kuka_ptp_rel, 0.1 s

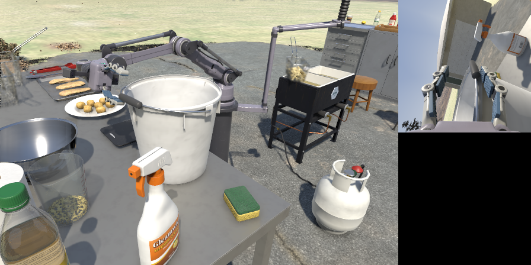R joints 42 57 95 92 89 164, 646 -263 292, 69 73 3, 22 -17 -96, 65. Camera 1303 2 536, -87 -8 -48, -10 99 2

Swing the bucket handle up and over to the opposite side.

PTP_REL {A1 0.02, A2 -1.65, A3 -0.77, A4 0.32, A5 0.15, A6 -3.88}
GRIP(65.2)
